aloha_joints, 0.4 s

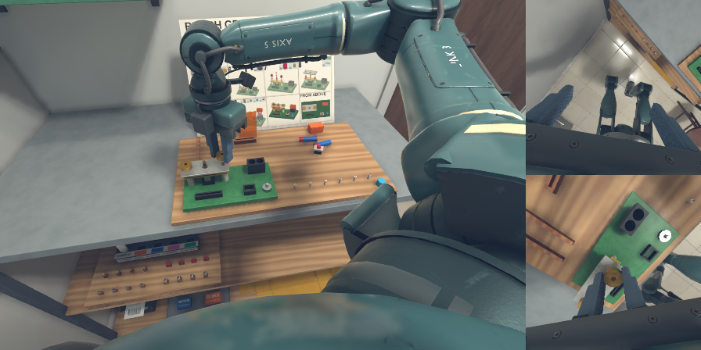R joints 108 52 -107 107 -80 84 -56, 443 -235 108, 0 0 -100, -94 -33 0, 24. L joints 147 40 -114 101 134 -98 55, 376 179 340, 0 0 -100, 0 -100 0, 110. Torso joints 332. Base. Head -40 46. Camera 91 -52 442, 53 -45 -72, -65 -76 0
[2.563, 0.690, -1.993, 1.759, 2.332, -1.707, 0.957, 1.00, 1.884, 0.907, -1.875, 1.868, -1.400, 1.466, -0.984, 0.22, 0.332, 0.000, 0.000, 0.000, -0.702, 0.800]

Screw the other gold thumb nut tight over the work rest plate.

[2.563, 0.691, -1.993, 1.759, 2.332, -1.707, 0.957, 1.00, 1.874, 0.907, -1.878, 1.869, -1.408, 1.456, -0.983, 0.00, 0.332, 0.000, 0.000, 0.000, -0.702, 0.800]
